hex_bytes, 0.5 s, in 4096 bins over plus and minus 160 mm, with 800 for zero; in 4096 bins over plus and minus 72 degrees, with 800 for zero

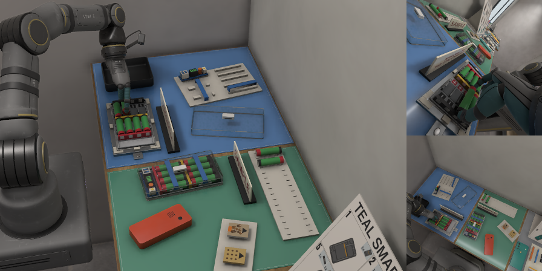R -194 997 1275, 1 100 -5, 20 -5 -98, 40, tips 13 4 104, 12 75 105, 6 37 55. Base. Camera 1043, 1 66 75, 100 -1 0

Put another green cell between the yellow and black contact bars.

8048098458137FA800B097FD7BF7FF7FC8417FD8008007F4800800800
